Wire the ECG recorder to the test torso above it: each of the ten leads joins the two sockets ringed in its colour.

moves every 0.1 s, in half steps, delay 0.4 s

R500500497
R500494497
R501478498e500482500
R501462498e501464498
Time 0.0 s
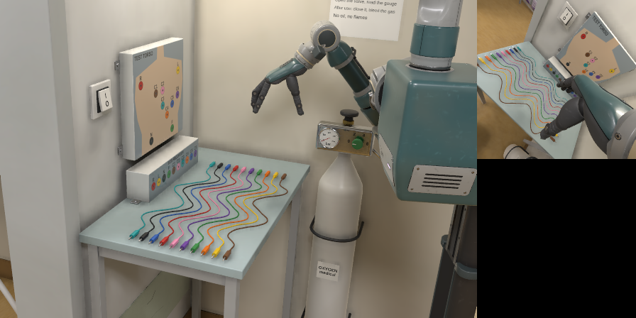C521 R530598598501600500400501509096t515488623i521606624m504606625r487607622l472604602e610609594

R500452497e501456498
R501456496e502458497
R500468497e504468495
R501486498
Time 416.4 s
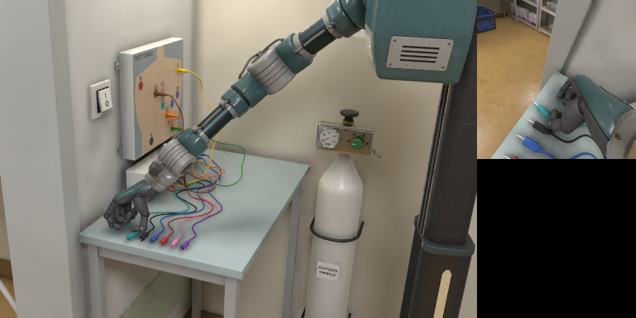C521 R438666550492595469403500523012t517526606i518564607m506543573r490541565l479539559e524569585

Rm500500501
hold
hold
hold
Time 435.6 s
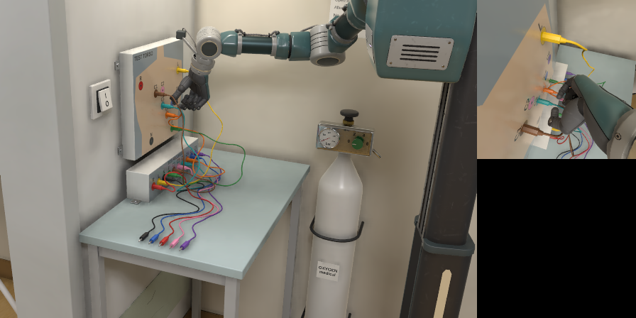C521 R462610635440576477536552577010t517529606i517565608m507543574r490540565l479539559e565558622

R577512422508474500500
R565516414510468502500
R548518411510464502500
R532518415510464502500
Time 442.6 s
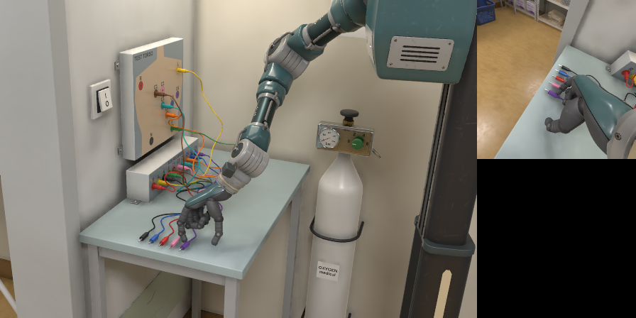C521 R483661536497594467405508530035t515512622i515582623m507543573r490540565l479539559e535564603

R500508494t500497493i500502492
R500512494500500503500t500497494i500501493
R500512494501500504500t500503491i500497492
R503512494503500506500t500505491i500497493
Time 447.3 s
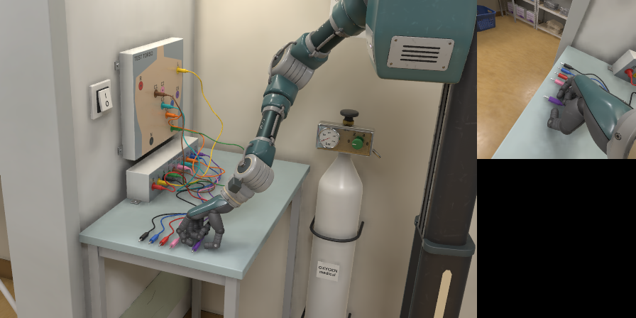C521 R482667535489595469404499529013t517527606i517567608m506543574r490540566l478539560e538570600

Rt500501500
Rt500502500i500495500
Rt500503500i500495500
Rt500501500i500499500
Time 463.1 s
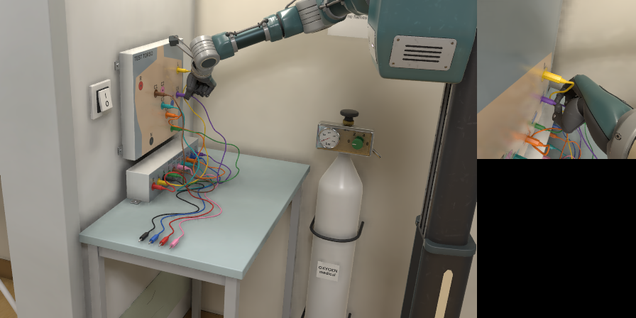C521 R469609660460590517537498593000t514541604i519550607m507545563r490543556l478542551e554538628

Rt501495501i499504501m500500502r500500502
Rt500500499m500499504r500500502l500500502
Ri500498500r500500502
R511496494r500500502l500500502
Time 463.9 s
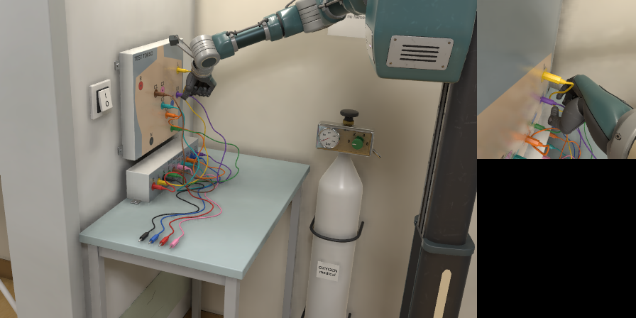C521 R469609660461590517537498593007t518531606i518563608m507543574r490541564l478539558e555538629

R550496474501498499500
R561502462500492497500
R571506447499488499500
R577510430499482499500
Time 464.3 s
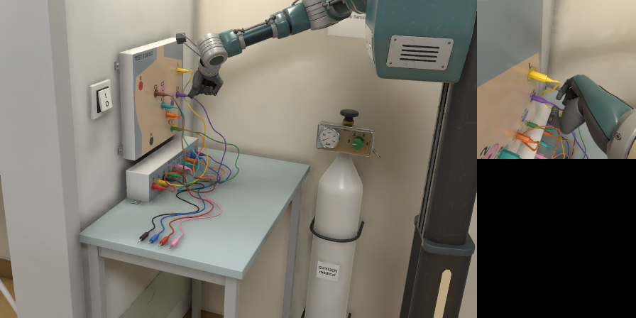C521 R474607658460590517537498593007t518531606i518563608m507543574r490540566l479539559e560536631

R574514416500476497500
R559516403500470497500
R542520397499466499500
R525522391497464497500e504498501
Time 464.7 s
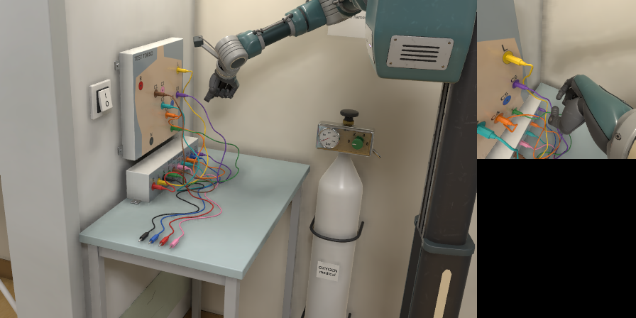C521 R487608650460591515531498595007t518531606i518563608m507543574r490540566l479539559e570532633

R514524391499462496500
R501524390499460496500
R497526391499460496500t500497500i500503499
R491524394497460497500t499491501i499508499
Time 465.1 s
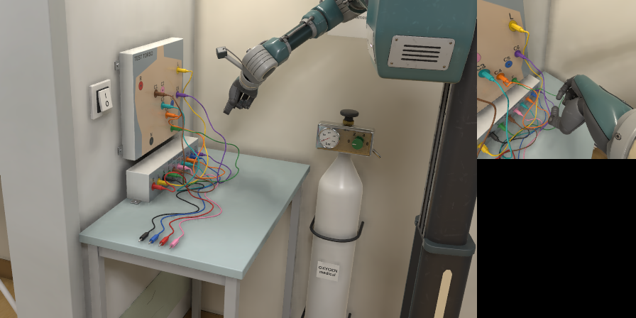C521 R498612630460591506509497600007t518531606i518563608m507543574r490540566l479539559e577529635

R487524395497460497500t498487501i498513500
R484526395500460497500t497485506i498516506
R481526395500460497500t497485512i498517514e456538481
R477524397499460496500t499486515i499513515e454534481
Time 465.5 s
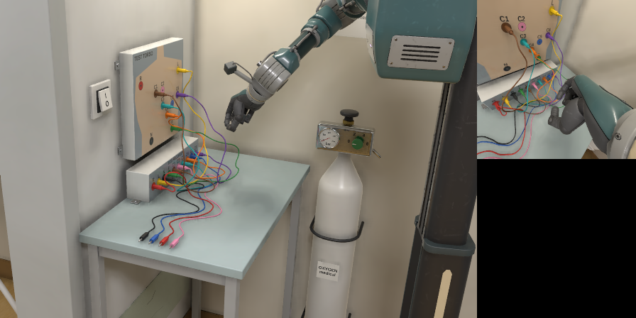C521 R498617607463593494481498598009t518529606i518565608m507543574r490540566l479539559e574534634

R473522401497462497500e454532478
R474524402497462497500
R474524408499460499500
R474524413500460497500
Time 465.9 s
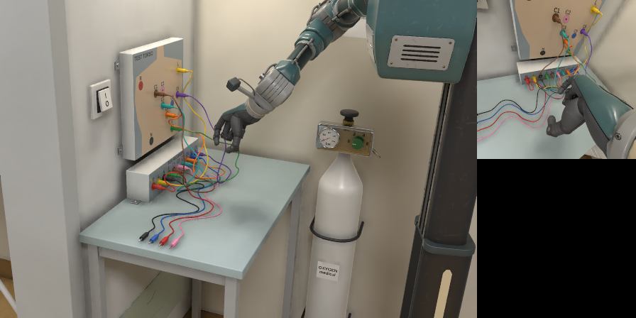C521 R495622588468594485457500590035t515513613i515583615m507543574r490540566l479539559e566542630

R473522418500460497500e456518475
R473522423499460496500e456512475
R472522429499460496500e458510477
R474526436499460496500e461508477
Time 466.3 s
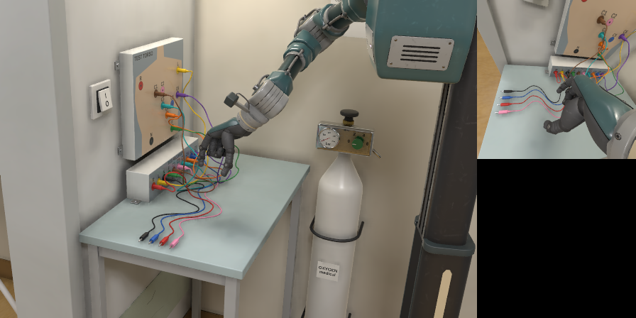C521 R489629566477594475431503572047t515504624i515589625m507543574r490540566l479539559e556550625

R472528440499462499500e461508474
R474536445499466499500
R475542452499470499500
R482544464499478499500
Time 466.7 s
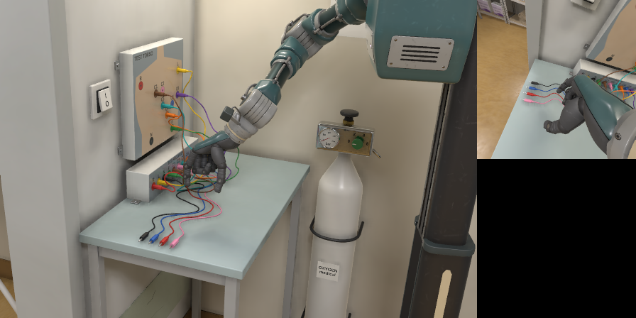C521 R483634550489595469414506550047t515504624i515589625m507543574r490540566l479539559e547554619

R489540477499486499500
R497532489
R500522494
R501510499
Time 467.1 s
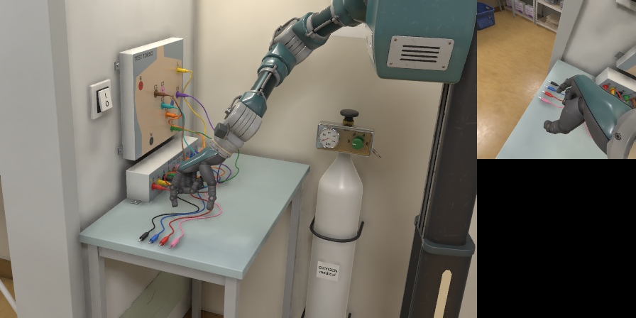C521 R477642540498594467404508528047t515504624i515589625m507543574r490540566l479539559e539556613

R500504497
hold
hold
R501498499
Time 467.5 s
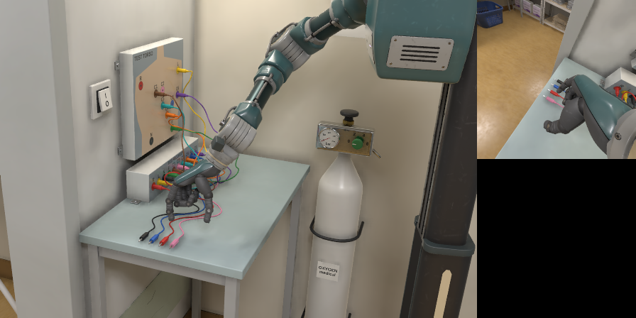C521 R476648538500594466403509524047t515504624i515589625m507543574r490540566l479539559e537559609

hold
R501500499
R501506499
R501514499501498501500
R501524499e496506493
R503530497
R501536499
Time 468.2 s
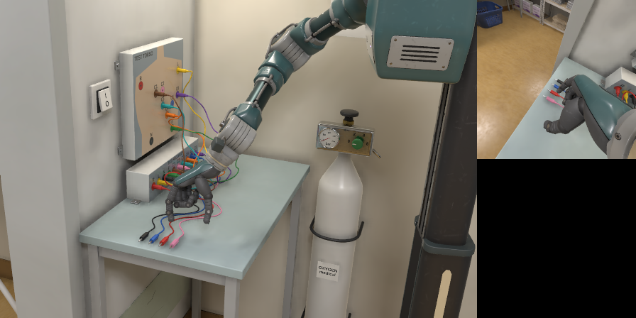C521 R476648538500594466403509524047t515504624i515589625m507543574r490540566l479539559e537560609

R501538499500498500500
R501532499
R503522497
R501514499
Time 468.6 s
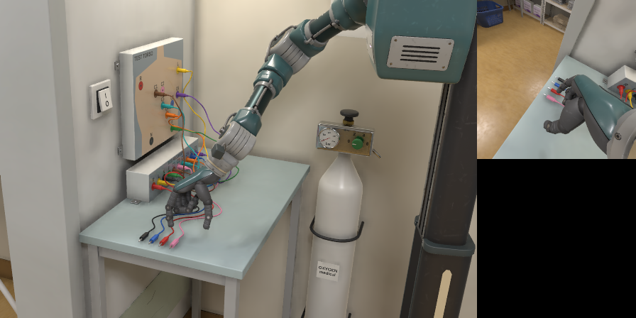C521 R476653538500594467403508523047t515504624i515589625m507543574r490540566l479539559e537562607

R501508499
hold
R501500499
Rt500501499i500497496
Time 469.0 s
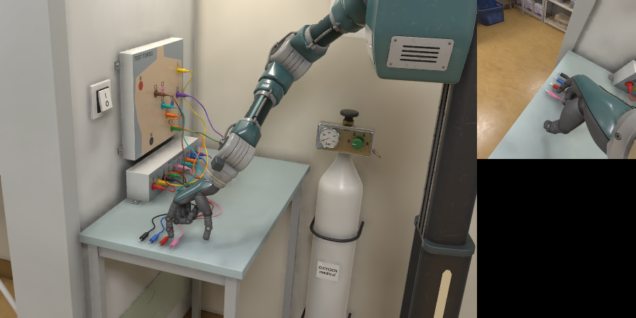C521 R476660538500594467403508522047t515504624i515589625m507543574r490540566l479539559e538565605

Rt500504498i500497499
R503500497t501513500i501488500m500500498r500500498l500500499
Rt500501497i500500498m500500501r500500501l500499500
Rt500502501i500497499m499500500r499500500
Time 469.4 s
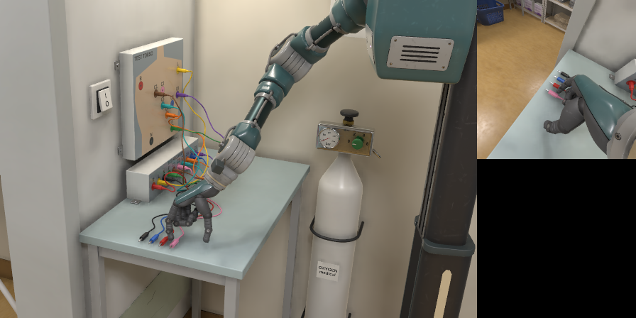C521 R476661538500594467403508523047t515504624i515589624m507543574r490540566l479539559e538566604

Rt500500501i500499499m500500499r500500499l500500499
Rt500505499i500495498m500500497r500500497l500501498
R500504497t500495497i500504496m500500501r500500501l500500501
R501508496t500496493i500503492
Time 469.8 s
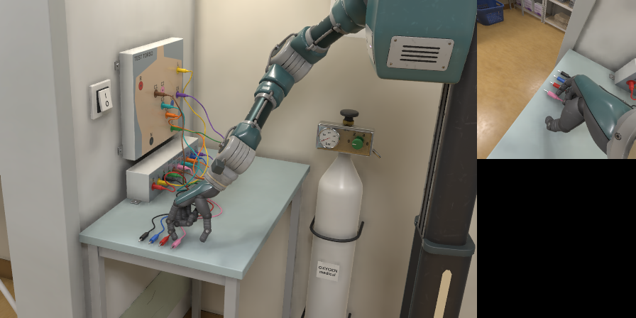C521 R477661538500594467403508523037t516511622i515582622m507543574r490540566l479539559e538566604

R501512493501500501500i500501492
R501512493501500504500t500503491i500497492
R500512494501500507500t500505491i500496494
R501512496501500507500t500506492i501495496
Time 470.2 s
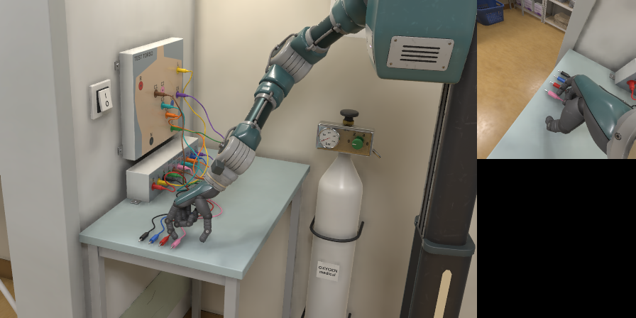C521 R476662538500594467403508523037t515510621i515582619m506543573r490540565l478539559e538566604

R501512496501500507500t500505495i500500499
R501510496503502506500t501505498e503510492
R501508496503502506500t501505499i500502501
R500502494501500507500t500503500i501495499m500500499r500500499l501500499
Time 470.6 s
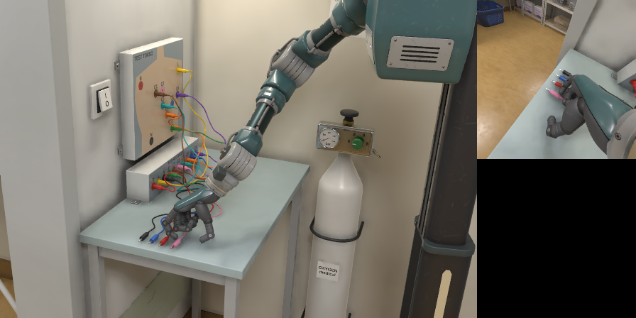C521 R476664537497595467403505522032t516513610i516578608m506543574r490540566l478539560e539569602

Rt500503500i501493498m500500498r500501498l501501498
Rt500503500i501493498m500500497r500500497
Rt500501500i500498500m500500501r500500501l500500501
Rt501506498i501493498m500500501r500500499l500499500
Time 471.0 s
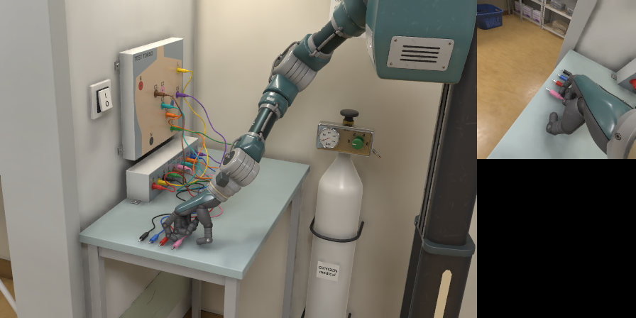C521 R476666537493595469403501523026t516520606i516579608m506543574r490540566l478539560e540571601

Rt500498500i500499501m500500502r500500502l500500501
Rt500502500i500497501
Rt501502501l500500501
hold
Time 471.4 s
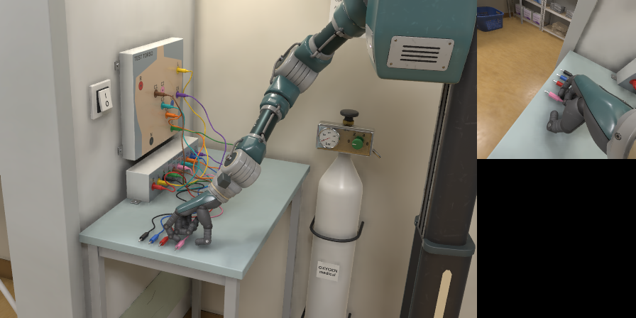C521 R476666537492595469403499523020t516522606i517572607m506543573r490540565l479539559e541572600

Rt501506498i501493498m500500499r500500499l500500499
Rt501514494i503485493m500500497r500500497l501500497
Rt501517493i503483492m500500497
Rt500495502i499506503m500500502r500500501l500500501
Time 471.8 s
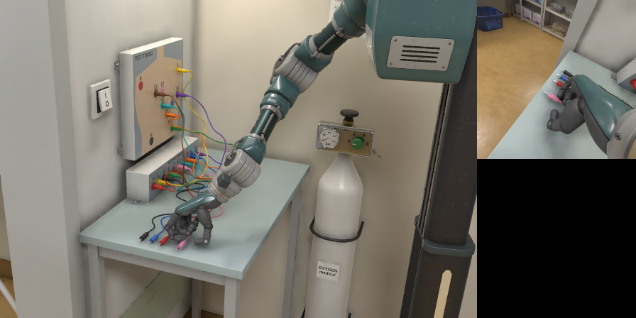C521 R476666537492595469403499523015t517525606i517568607m506543574r490540566l479539560e541572600

Rt499489505m500500502
Rm500500502
Ri499507503
Ri500502500
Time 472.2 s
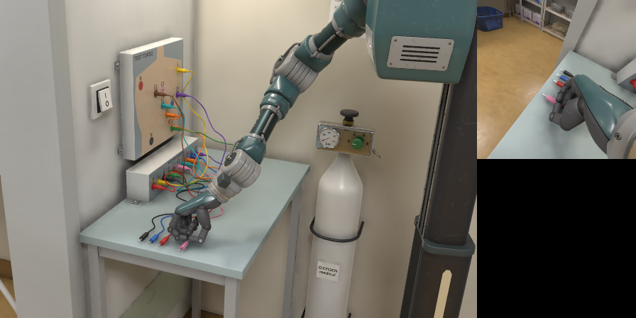C521 R476666537492595469403499523000t518540601i520553601m506543571r490540564l479539557e541572600

hold
hold
R501500493
R500500489
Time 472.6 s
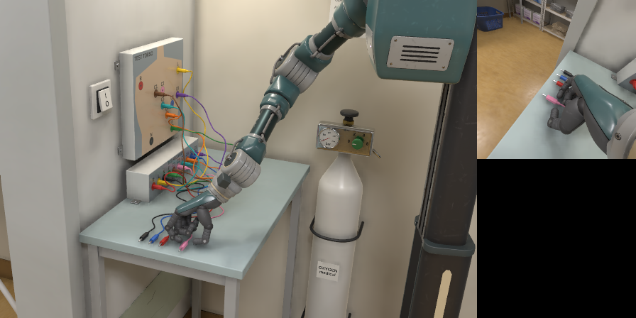C521 R476666537492595469403499523013t517527606i517568608m506543574r490540566l478539559e541572600

R499502487
R499504493
R500506497
R500506500499500499500
R501506499
